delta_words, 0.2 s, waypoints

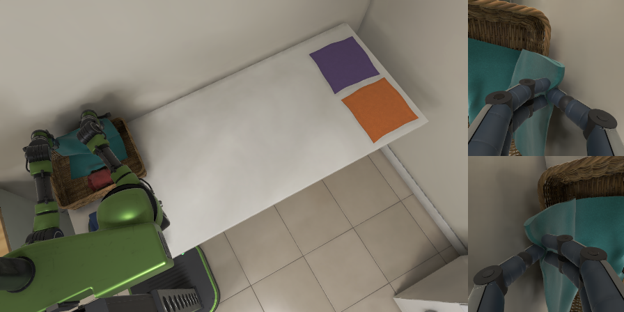R -670 1360 700, -15 92 36, 37 39 -84, 0, tips 0 -11 145, 12 3 146, -12 3 146. L -864 1360 607, -17 92 34, -43 -39 82, 0, tips 0 10 145, 12 -3 146, -12 -4 146. Base. Camera 1560, -3 93 36, 100 3 0

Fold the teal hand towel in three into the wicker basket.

R left 3 down 8 away 8 tipnear 1t500531481i500476486m500476486 L left 3 down 8 away 8 tipnear 1t500468480i500524487m500524486
